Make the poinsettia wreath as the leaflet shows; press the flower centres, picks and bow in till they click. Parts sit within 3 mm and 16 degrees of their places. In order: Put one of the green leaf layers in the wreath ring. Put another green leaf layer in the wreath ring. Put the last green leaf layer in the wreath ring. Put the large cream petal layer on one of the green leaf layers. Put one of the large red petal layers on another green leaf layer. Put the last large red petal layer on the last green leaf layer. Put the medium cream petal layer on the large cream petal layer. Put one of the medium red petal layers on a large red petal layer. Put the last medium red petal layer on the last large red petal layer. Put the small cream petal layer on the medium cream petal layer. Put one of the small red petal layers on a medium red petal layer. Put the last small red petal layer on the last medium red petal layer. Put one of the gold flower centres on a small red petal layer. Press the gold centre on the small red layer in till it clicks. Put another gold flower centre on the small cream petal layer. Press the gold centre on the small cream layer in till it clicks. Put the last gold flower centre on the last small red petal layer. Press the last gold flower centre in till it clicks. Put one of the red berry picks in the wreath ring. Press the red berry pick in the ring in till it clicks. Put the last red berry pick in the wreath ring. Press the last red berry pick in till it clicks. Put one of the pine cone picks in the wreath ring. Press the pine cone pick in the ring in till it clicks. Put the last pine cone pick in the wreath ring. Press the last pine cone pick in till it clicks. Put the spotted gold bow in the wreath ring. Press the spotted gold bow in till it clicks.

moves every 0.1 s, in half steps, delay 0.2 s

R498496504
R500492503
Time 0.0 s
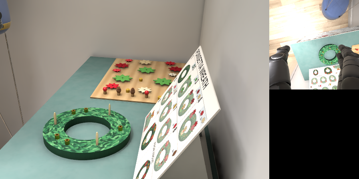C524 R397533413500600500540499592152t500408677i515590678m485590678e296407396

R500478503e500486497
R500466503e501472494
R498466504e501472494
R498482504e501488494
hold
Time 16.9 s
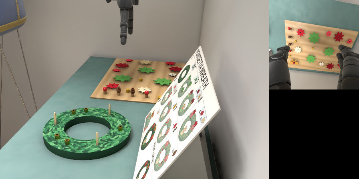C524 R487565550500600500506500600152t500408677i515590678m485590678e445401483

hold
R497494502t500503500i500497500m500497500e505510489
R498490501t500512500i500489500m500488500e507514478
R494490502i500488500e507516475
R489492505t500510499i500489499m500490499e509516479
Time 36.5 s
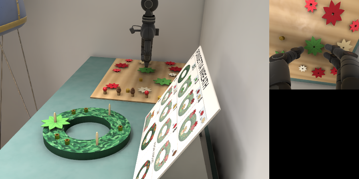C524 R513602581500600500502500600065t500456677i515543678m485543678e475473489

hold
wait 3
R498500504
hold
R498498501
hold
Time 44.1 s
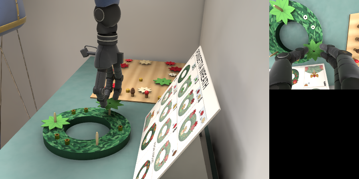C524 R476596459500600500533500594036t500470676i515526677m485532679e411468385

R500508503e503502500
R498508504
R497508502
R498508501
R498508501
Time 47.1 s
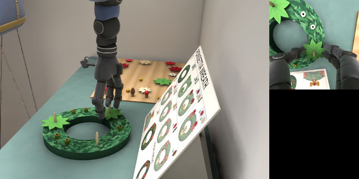C524 R476605459500600500533500594063t500456677i515541678m485542678e413472386

hold
R497492502
R497480502
R500470503
R502460506
R505454514500502500500
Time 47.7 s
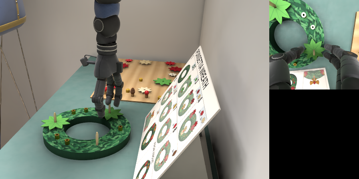C524 R476602459500600500533500594065t500455677i515543678m485543678e412471385

R516458530
R527470549500502500500e543484533
R539482570e566488552
R550492585500504500500e575494562
R553496592500504500500e577498568
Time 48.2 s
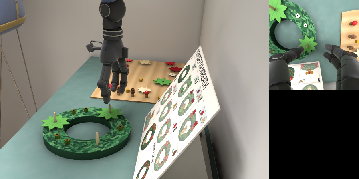C524 R481593467501600500534500594065t500455677i515543678m485543678e416466389

R553496592500504500500e576500574
R553496592500504500500
R554496594502504499500
R555496596500504497500
R554498594499504498500e564508580
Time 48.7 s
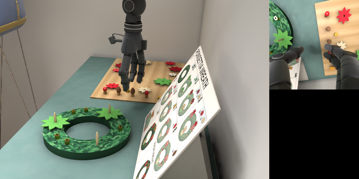C524 R497593492500600500538500593065t500455677i515543678m485543678e438465408

R555496596e561502587
R554498594502504499500e553506582
R553500592
R553500592500504497500
R554504594
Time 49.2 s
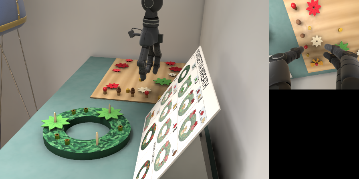C524 R512593518499600500541500591065t500455677i515543678m485543678e456466432

R553508590499504498500e541516593
R545516578e535518588
R535522563500502497500e526524568
R522526541
R511524522500502497500
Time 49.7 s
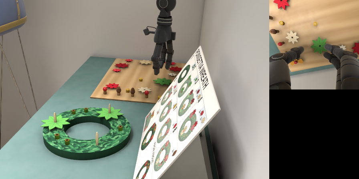C524 R527596541499600499544501590065t500455677i515543678m485543678e468470457

R501520509
R500512503
R498506501
R498504501
hold
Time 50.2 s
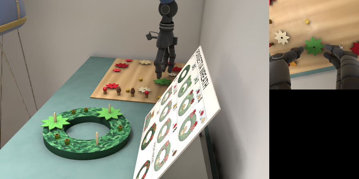C524 R530602545500600500545500589065t500455677i515543678m485543678e470475463

hold
R497498502
hold
hold
R500498503
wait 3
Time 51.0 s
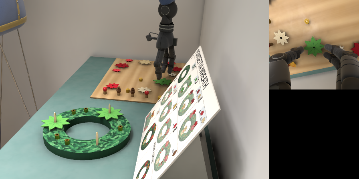C524 R530603545501600500545500589065t500455677i515543678m485543678e470475463

hold
R494512502
R492526503
R492528503
R497520502
R498512501500500500500
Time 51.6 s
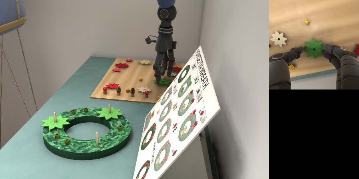C524 R529607545500600500545500589065t500455677i515543678m485543678e471478464

R498506501
hold
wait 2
Rt500508500i500492500m500491500
Rt500512500i500488500m500488500
Rt500512500i500488500m500488500
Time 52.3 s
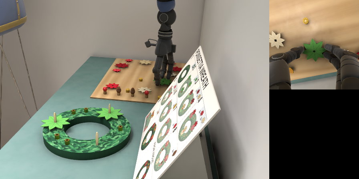C524 R529610545500600500545500589065t500455677i515543678m485543678e471480464

Rt500508500i500488500m500492500
Rt500501499i500501499m500498499
Rt500506498i500497499m500493498
Rt500507499i500497499m500493499
Rt500508499i500495499m500493499
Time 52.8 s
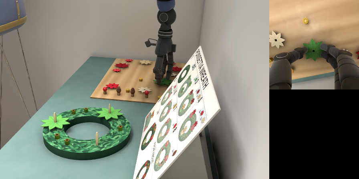C524 R529609545500600500545500589042t500467676i515530678m485532678e471480464

Rm500493499
Rt500508498i500496499m500492498
hold
R498498501
R498494501
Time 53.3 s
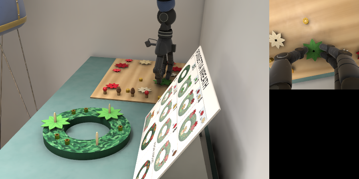C524 R529609545500600500545500589037t500469676i515526677m485531678e471480464

R498484501
R497470502500502500500
R494454495500504500500e496474491
R490438482500506500500e492462481
R483432468500510500500
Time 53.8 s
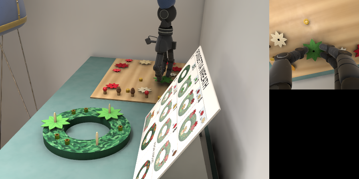C524 R529605545500600500546500589036t500469676i515526677m485531678e471479463

R474438450501512502500
R469452431500512503500
R463464416498512501500e466478424
R458476409498512501500e459484414
R456486406500512503500e456496413
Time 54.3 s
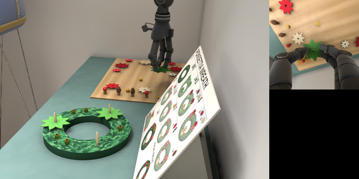C524 R522590531500600500554500584036t500469676i515526677m485531678e465469449

R458494405500512503500e453498416
R458496405500512500500
R456496406500512500500
R455498405498514501500
R456498406498514501500e443504425
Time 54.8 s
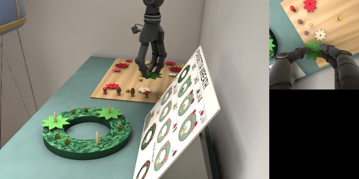C524 R511588504501600501564499577036t500469676i515526677m485531678e451466424

R459498407498512501500e439502428
R459498407498512501500e436504430
R456498406500512503500e432508431
R458494405500514500500e427504434
R455498405498514501500e426506437
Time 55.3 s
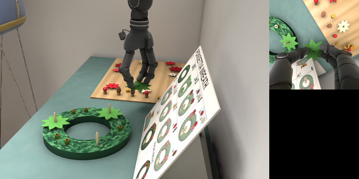C524 R499588477500600500573500568036t500469676i515526677m485531678e433467403

R455498405498512501500e422510438
R459496407498512501500e424510444
R458498405498512501500e420512446
R457498403498514501500e417510448
R455498405498514501500e418514453
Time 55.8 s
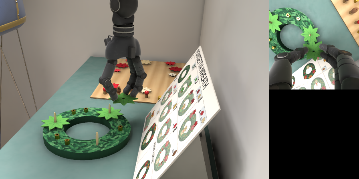C524 R487588451500600500581500559036t500469676i515526677m485531678e411468385

R456498406498512501500e417514455
R462502414500510500500
R465504427498510501500
R473508444498508501500
R482510464498506501500
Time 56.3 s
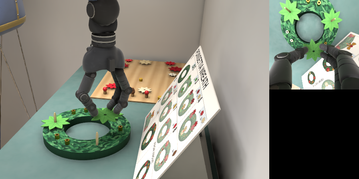C524 R476589425500600501587499549036t500469676i515526677m485531678e388471373

R489510481
R495508493
R498506501
R498504504
R498500504499502498500
